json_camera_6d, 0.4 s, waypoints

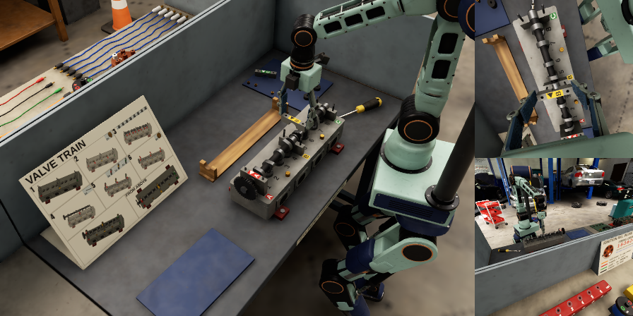R 173 -125 1409, 1 70 72, 77 45 -45, 83. Base. Camera 1140, 0 -70 -72
{"arm": {"position": [0.173, -0.125, 1.409], "rotation": [0.637, -0.557, 0.532, 0.771, 0.454, -0.447], "gripper": 0.083}, "base": [0.000, 0.000, 0.000]}

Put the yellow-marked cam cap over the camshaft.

{"arm": {"position": [0.175, -0.109, 1.416], "rotation": [0.603, -0.573, 0.554, 0.797, 0.426, -0.428], "gripper": 0.074}, "base": [0.000, 0.000, 0.000]}
